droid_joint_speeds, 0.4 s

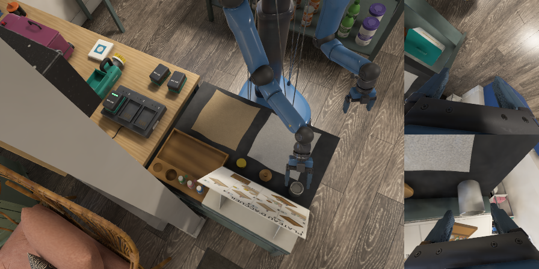R joints -26 35 55 -34 -54 50, 743 -3 926, 73 -15 -67, 20 98 1, 78. L joints 22 -8 125 6 -102 -20, 404 321 916, 26 0 -97, 0 100 0, 94. Torso joints 723. Base. Camera 1051 -235 2278, -39 -12 -91, 3 99 -14

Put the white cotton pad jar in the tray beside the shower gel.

[0.03, 0.14, -0.42, -0.11, 0.24, 0.17, 0.17, 0.00, 0.00, 0.00, 0.00, 0.00, 0.00, 0.00, 0.000, 0.000, 0.000, 0.000]
